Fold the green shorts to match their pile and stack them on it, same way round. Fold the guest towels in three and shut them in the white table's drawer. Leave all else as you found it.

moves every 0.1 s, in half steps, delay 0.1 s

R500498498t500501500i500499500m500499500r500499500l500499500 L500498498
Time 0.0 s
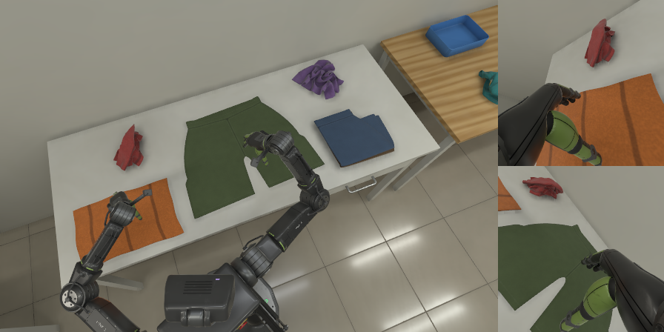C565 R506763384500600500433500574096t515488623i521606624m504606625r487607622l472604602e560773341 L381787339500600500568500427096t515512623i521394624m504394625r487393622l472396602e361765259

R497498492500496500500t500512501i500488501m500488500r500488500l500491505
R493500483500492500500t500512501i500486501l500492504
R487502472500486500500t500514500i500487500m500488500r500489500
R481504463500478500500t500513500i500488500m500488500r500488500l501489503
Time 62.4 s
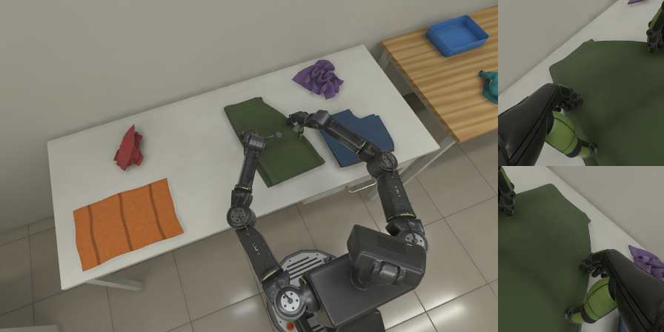C565 R553809440492600495454501589073t515503624i521591626m504590625r487592622l473592608e627769372 L504809419509600501531498405073t515498624i521410626m504409625r487409621l473407608e492767320

R500514498 L500514498
R500506498 L500506498
hold
Rm500501500
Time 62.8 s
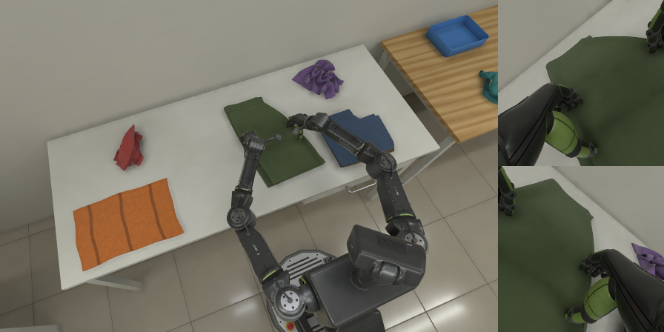C565 R553813440493600495454501589073t515503624i521591626m504590625r487592622l473592608e627770371 L505813419509600501531498405073t515498624i521410626m504409625r487409621l473407608e492769320

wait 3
L500500498
R499502496 L502502498
R499504496 L502506498
L502506498
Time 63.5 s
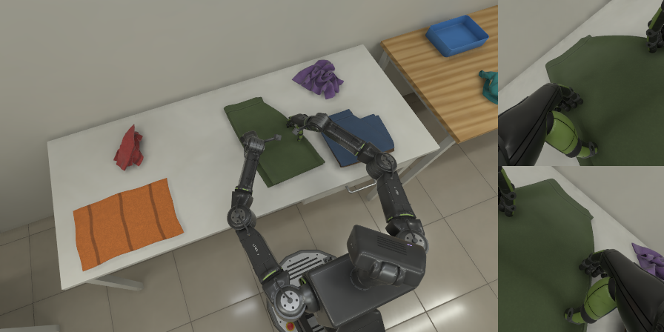C565 R552813440492600495454500589073t515503624i521591626m504591625r487592622l473592608e627770371 L505813419509600501531498405073t515498624i521410626m504409625r487409621l473407608e492769320

R500504498 L500506498
R500506498 L500506498
Rm500501501 L499506496
R499506496 Lt500499500
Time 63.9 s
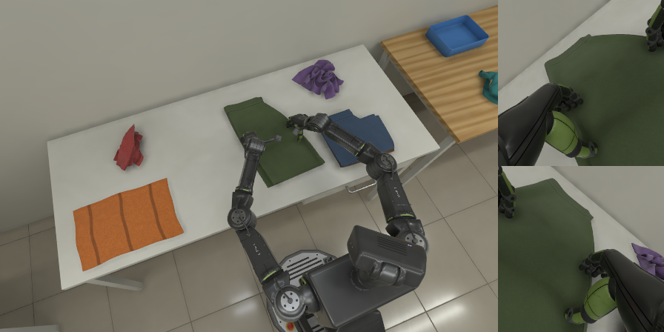C565 R552813440492600496454500589073t515502624i521591626m504590625r487592622l473592608e627771371 L505814419509600501531499405073t515498624i521410626m504409625r487409621l473407608e492770320

R499508496t501501500 L500506498m500501500
hold
L502508498
hold
Ri499500500m500502501
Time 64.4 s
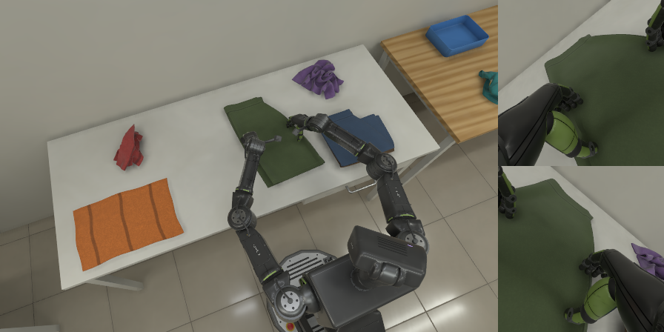C565 R552813440492600496454500589073t515503624i521591626m504590625r487592622l473592608e627771371 L505815420509600502531499405073t515497624i521410626m504409625r487409621l473407608e492770320

Lm500501501
Lt499500500
Li500500499
Ri501499500
hold
R499508496500500500500 L499508496500500500500
Li500500501m501501501
R501508496500500500500 L499506496500500500500
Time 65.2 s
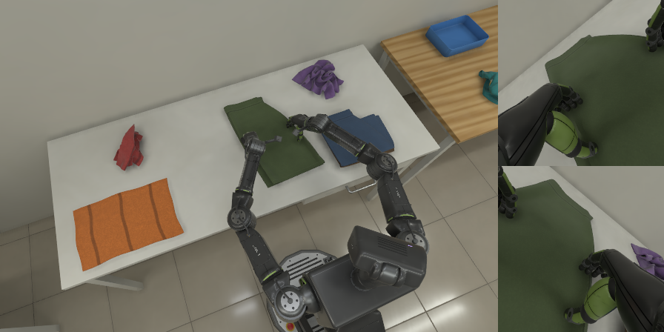C565 R552813440492600497454499589073t515503624i521590625m504591625r487592622l473592608e627771371 L505815420508600503531500405073t515498624i521410625m504409625r487409621l473407608e492770320

Rt501501500 L499508496t499499500
R500508498m501502500
Rt501507500i500497500m500499500r500494500l500495501 Lt500493500i500502500m500502500r500505500l500505501
Rt501518500i499491500m500495500 Lt501479499i500510500m500506499
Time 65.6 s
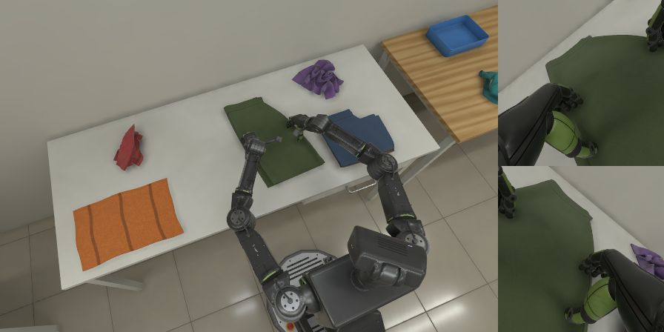C565 R553813440492600497454498589073t515503624i521590625m504591625r487591622l473592608e628771371 L505814419508600503531501405073t515497624i521410626m504409625r487409621l473408608e492770320

R500506498t501529498i499485500m500492500r500494500l500496501 Lt502465496i500517499m500510499r500505500
Rt501523498m500491500r500495500l500496500 Lt502470495i500517499m500512499r500506500l500504500
Rt500513498i500491499m500490499r500491500l500492500 Lt501484497i500509499m500508500r500504500
Rt500503499i500494499m500490499r500488500l500489500 Lt499507501i500498500m500502500r500500501l499500500
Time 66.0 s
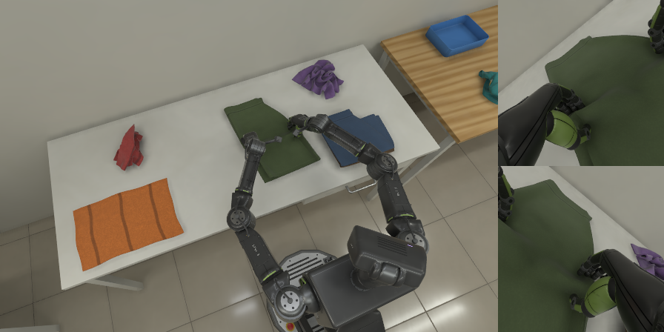C565 R552813440492600497454498589038t516527623i520576626m504584625r487583622l473584609e628771371 L505815420508600503531501405028t517465621i521426625m504418624r488417621l473415609e492770320

Rt499499500m500492500r500490500l500491500 Lt498524503i500490500m500496501r500496500l500499501
R501506496t499497501r500494499l500494500 Lt498526503i500488500m500495501r500496500l500496500
Rt499497501m500496501r500496499l500496500 L499506496t499523501i500489500m500495501r500496500
Rt500497501r500497500l500497500 Lt499516500i500492500m500496501r500497500
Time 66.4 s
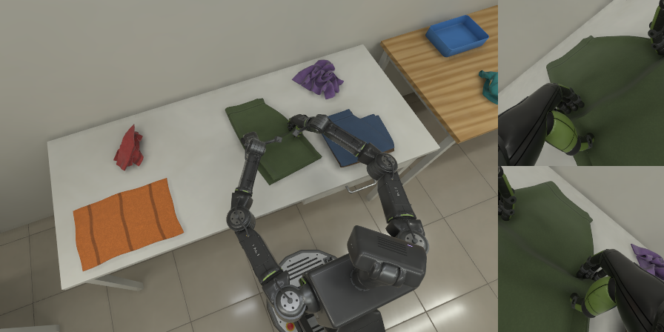C565 R552813439491600497454498589032t516527623i521572625m504576625r487571622l473573609e628771371 L505815419508600503531501405055t515486624i521416625m504416624r488415621l473413609e491770320

R502508498t500497501i500501501 Lt499512499m500496501
Rm500497500r500498500l500498500 Lt500507500
Rt500496500m500499500r501500500l500501500 L499508496t500492501i500504501m500501501r500506500l500505500
Rt499492500i501506500m500503500r500506500l500507501 Lt501472499i500514500m500506500
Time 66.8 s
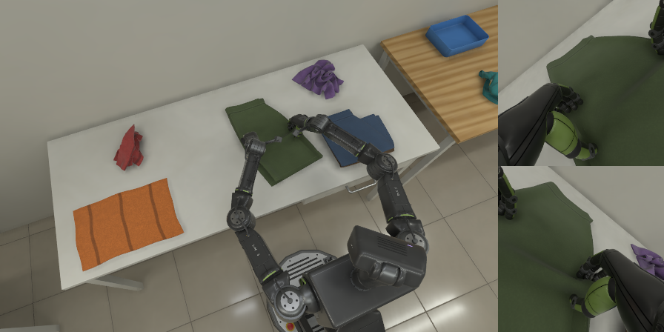C565 R552813440491600498454498589033t516525624i520572625m504575625r487569622l473571609e628771371 L505815419508600503531501405071t515498624i521411625m504415625r488413621l473412609e492770320

Rt499487501i501510500m500507500r500513500l500513500 Lt503457492i499522498m500510499
Rt500487501i500511500m500508501r500513500 Lt503457488i499523496m500513498r500504500l500503500
Rt500488501i500509500m500507501r500509500l500508499 Lt502474491i500517496m500515498r500510500l500510500
Rt500489500i500506500m500506501 Lt500495500i500509499m500512500r500512500l500513500
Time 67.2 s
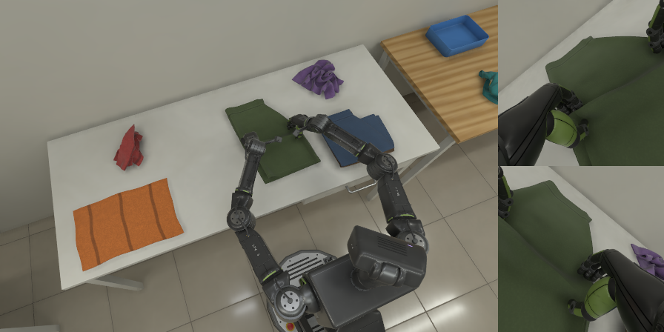C565 R552813440491600497454498589051t515515624i521582625m504581625r488582622l472583610e628771371 L505815420508600503531501405011t517455617i520433623m504425623r488421621l473419609e492771320

Rt499491500i500504500 L499508496t499508505i500504501r500511500l500512500
Lt498511505i500502501m500504501r500509500l500508500
R502508498t500506500i500498500m499500500r500495500l500495500 Lt498510504i500500501m500501501r500504500l500503500
Rt501520499i500491500m500496500 Lt498515503i500492501m500494501r500495501l500494501
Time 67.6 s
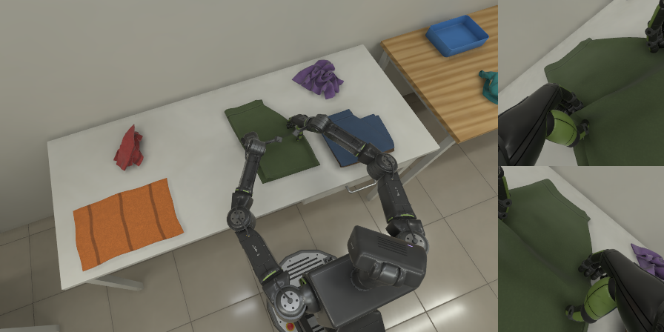C565 R552813439491600497454499589063t515507624i521586625m504584625r488584622l472586609e628771371 L505815420508600503531501405012t517461621i521436624m504434624r488434622l472433609e492771320

Rt502535494i500483499m500491499 Lt498522503i500485501m500487501r500488500l500487500
Rt503541488i499479497m500488498r500497500l500498500 Lt499522502i500484500m500486501r500485500l501487499
Rt502527491i499484496m500488498r500493500l500493500 Lt499519501i501487500m500488501r500486499l500490499
Rt500506499i500491498m500491500r500490500l500490500 Lt499516500i501490500m499490501r500490499
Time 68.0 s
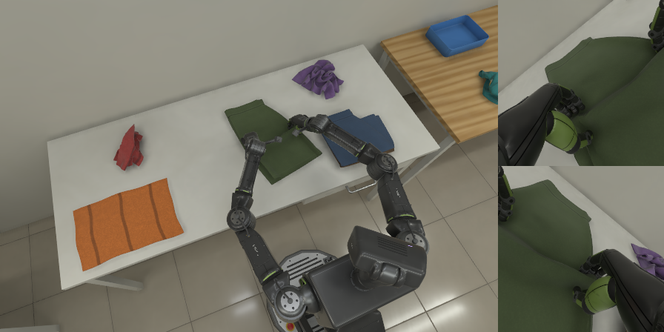C565 R552813439491600497454499589013t517544618i521569624m504574623r488578622l472580609e628771371 L505815420508600503531501405043t516480624i521422625m504423624r488422622l473420609e492771320

Rt499493504i500496500m500495501r500490500l500491500 Lt499512500m499492501r500494500
R502506498t498491504i500498501r500493500l500494500 L499508496t500508500
Rt499492503i500500501m500499500r500498500l500498500 Lt500493500i500502500m500499501r500506501l500504500
Rt499487503i500505501m500504501r500505500l500504500 Lt501476498i499511500m500504501r500508500
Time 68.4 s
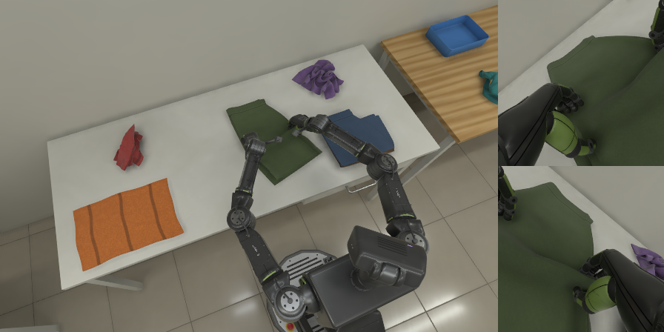C565 R552813440491600498454498589015t516538621i521567624m504569624r488567622l472569609e628771371 L505815420508600503531501405060t515492624i521415625m504418624r488414621l472416609e492770320

Rt499481503i500511501m500509501r500511500l500511500 Lt503461492i499519498m500509499
Rt499480502i500512501m500510501r500511500l500511500 Lt504459486i499522496m500512498r500504500l500502500
R502508498t499483501i500511500m500509501 Lt502476492i500516497m500511499r500507500l500507500
Rt499486501i501508500m500506501 Lt499497500i500508499m500508500r500509500l500509500
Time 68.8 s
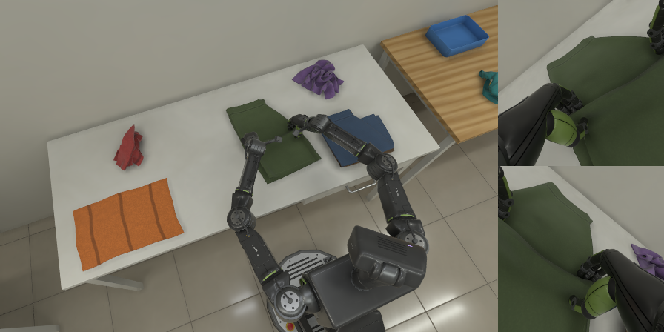C565 R552813440491600497454498589041t516521624i521576625m504577625r488578622l472580609e628771371 L505815420508600503531501405007t518452616i520433623m504427623r488424621l472421609e492771320

Rt499489501 Lt498509505i500503500r500508500l500509500
R502508498t499491500 L499508496t498510505i500501500m500503500r500507500l500506500
Rt500506500i500498500m500500501r500496500l500496500 Lt498509504i500499500m500501501r500503500l500502500
R502508498t501522497i499490499m500496500 Lt498514504i500495501m500497501r500497500l500496500
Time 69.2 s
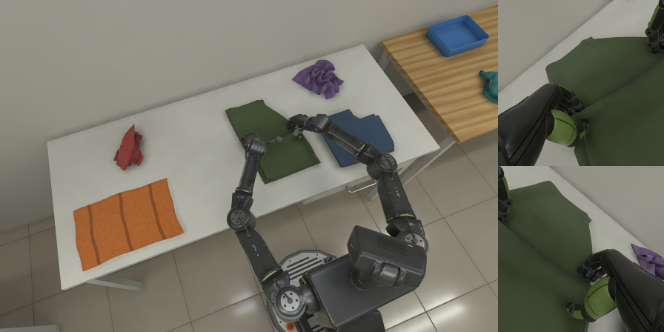C565 R552813440491600497454499589055t515511624i521582625m504580625r488580622l472581609e628771371 L505815420508600503531501405011t517460621i521435624m504432624r488433622l472432609e492771320

Rt502537491i499482497m500492498 Lt498519503i500490501m500493501r500491500l500490500
Rt503540486i499479496m500489498r500497500l500498500 Lt499519502i500489501m500492501r500490500l500490500
Rt502522492i500486497m500490499r500494500l500495500 Lt499517501i501491501m500492501r500491500
Rt500503500i500493499r500492500l500493500 Lt499514501i501493501m500493502
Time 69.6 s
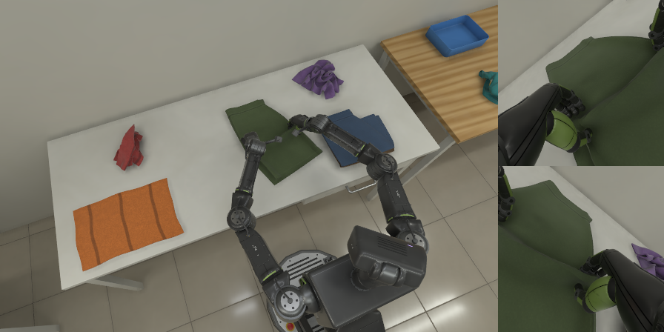C565 R552814439491600497454499589009t517546617i521567623m504571623r488574622l472576609e628771371 L505815420508600503531501405036t516477624i521425625m504426624r488424621l472422609e492770320

R502506498t499495504i500497501m500496501r500493500l501493500 Lt499511501r499496500
Rt499493504i500498501r500495499l501495500 Lt499510501m500495502
Rt499493503i500500501m500499500r500498499l500498500 L497510496t500496500i500502500m500499501r500506500l501505500
Rt499488503i500504501m500502501r500503500l500503500 Lt501482498i499509499m500503500r500508500
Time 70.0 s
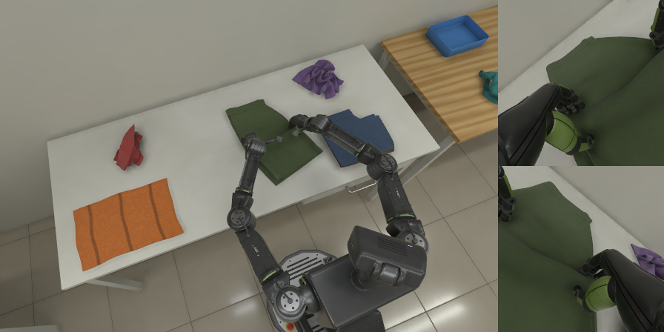C565 R552813440491600498454498589013t516539621i521565625m504569624r488566622l473568609e628771371 L505815420508600503531501405047t515485624i521421626m504424625r487420621l472421609e492770320

Rt499483503i500508501m500505501r500508500l500508500 L497508496t502469493i499515497m500506499
Rt499483502i500509500m499506501r500508500l500508500 Lt503466489i499517496m500508498r500504500l500502500
Rt500485501i500509500m499506501 Lt501482494i500511498m500507499r500505500l500505500
Rt499488501 L499508496t499500501i500503500m500504500r500505500l500506500
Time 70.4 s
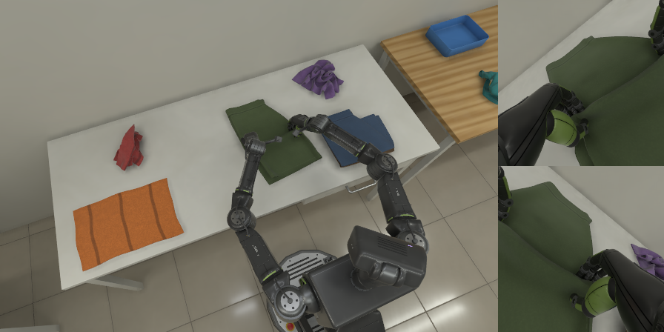C565 R552813440491600497454498589033t515525624i521572625m504573625r487574621l472576610e628771371 L505815420508600503531500405008t517455618i520435623m504430623r487429621l473426609e492771320

Rt499490501i500504501m500504501 Lt499507504i500501501m500503501r500505500l500506500
Rt499492501 Lt499508503i500500501r500504500l500504500
Rt500504500i500499500m500500501r500495500l500495500 Lt499507502i500499501m500501501l500502500
R502508498t501521496i500490498m500495499 Lt499510502i500496501m500498501r500498500l500497500
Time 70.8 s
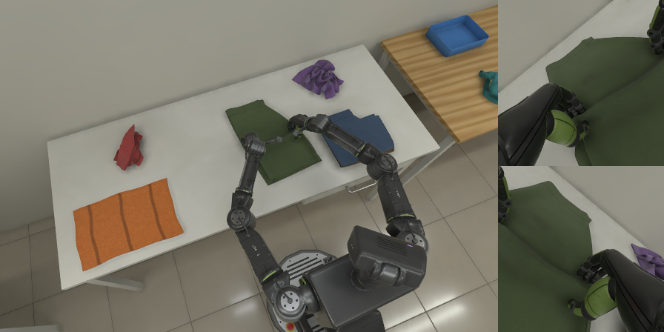C565 R552813439491600497454499589044t515517624i521576626m504575625r487575621l472577609e628771371 L505815420508600503531501405013t516462621i521436624m504433624r487435621l473433609e492771320

Rt503535489i500483496m500491498 Lt499514503i500493501m500496501r500493500l500493500
Rt503537486i500481495m500489497r500498500l500498500 Lt499514502i500492501m500495501r500493500l500492500
Rt501518493i500489497m500493499r500496500l500496500 Lt499512502i501493501m500495502r500494500l500495500
Rt500503500i500494499m500496500r500495500l500495500 Lt499510501i501494501m500496502r500496500
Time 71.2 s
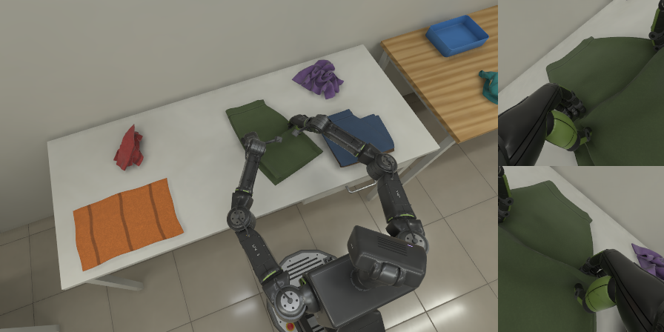C565 R552814439491600497454499589007t517545618i521565623m504568623r488569621l472571609e628771371 L505815420508600503531501405029t515474624i521430625m504430624r487429621l473426609e492771320

R502506498t499497503i500497501m500497501r500495500l500495500 Lt499508501m500496502r500497500
Rt499495503r500496500l500496500 Lt499507500i500496500r500499500
R502508498t499495502i500499500r500498500l500499500 L497510496t500496500i500502500m500499501r500507500l500507500
Rt499491502i500502500m500500501r500502500l500503500 L497508496t501486498i499508499m500502500
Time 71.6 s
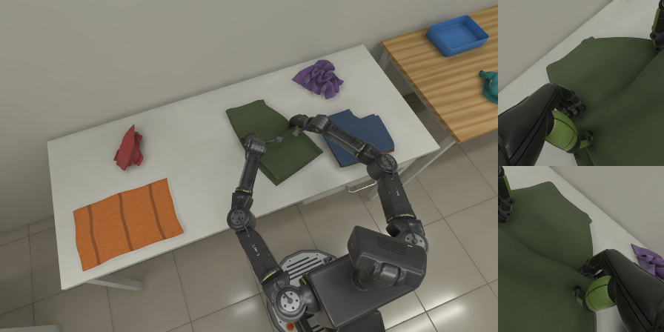C565 R552813439491600498454498589011t516540621i521564625m504567624r487564622l472565610e628771371 L505815420508600503531501405036t515479624i521427625m504429625r487426621l472425609e492770320

Rt499487503i500505501m500503501r500506500l500506500 Lt502476494i499513497m500505499
Rt499487503i500506501m500504501r500506500l500506500 Lt502472491i499515496m500507498r500503500
Rt499488502i500506501m500504501r500504500 Lt501487496i500508498m500505499r500503500l500502500
Rt499489501i500505501m500504501 L499508496t500500501i500503500m500502500r500504500l500503500
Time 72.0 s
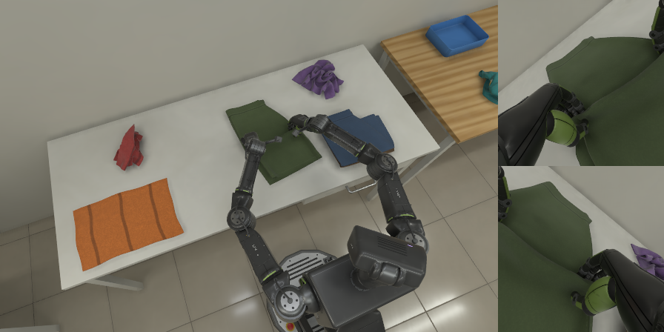C565 R552813439491600497454498589024t515529624i521568625m504568624r487570622l472572610e628771371 L505815420508600503531500405007t517457620i520438623m504434623r487434621l472432609e492771320

Rt499490501i500504501 Lt499504502i500501501m500501501l500504500
R502508498t499492501 Lt499505502i500500501r500503500
Rt500503500i500498500m500500501r500494500l500495500 Lt499505502
R502508498t501518496i500491498m500496499 L497510496t499507502i500498500m500499501r500498500l500498500
